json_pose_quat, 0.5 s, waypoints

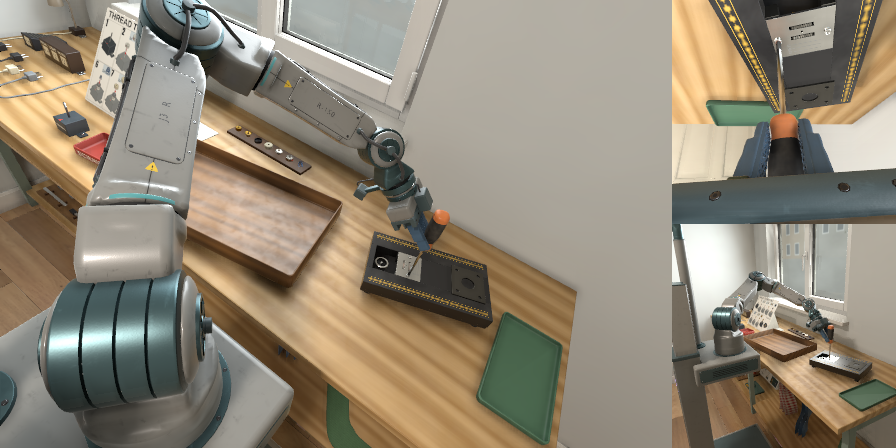R 567 -153 175, 15 -65 -75, 97 23 0, 26. Base. Camera 3 -196 662, 66 29 -69, 55 -81 18
{"arm": {"position": [0.567, -0.153, 0.175], "rotation": [0.279, 0.582, 0.732, -0.220], "gripper": 0.026}, "base": [0.000, 0.000, 0.000]}

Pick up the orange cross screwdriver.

{"arm": {"position": [0.570, -0.153, 0.170], "rotation": [0.233, 0.710, 0.607, -0.271], "gripper": 0.000}, "base": [0.000, 0.000, 0.001]}
